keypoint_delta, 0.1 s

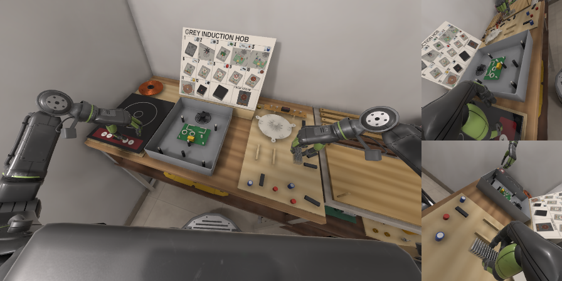R 335 465 273, 0 100 0, -95 0 30, 10, tips 16 29 124, 15 63 125, 7 44 68, -10 40 60, -21 39 54. L -318 445 340, 2 100 4, -90 3 -43, 37, tips 15 -21 124, 23 -73 125, 7 -72 125, -10 -40 66, -22 -39 60. Base. Head 3 55. Camera 556, 0 82 58, 100 0 0

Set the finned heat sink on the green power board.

R457477518488500500509500500t503529489i506471488m500500497r500501498l500500499 L500500500504500502496500498t500500500i500499500m500500500r500500500l500500500 B500500500
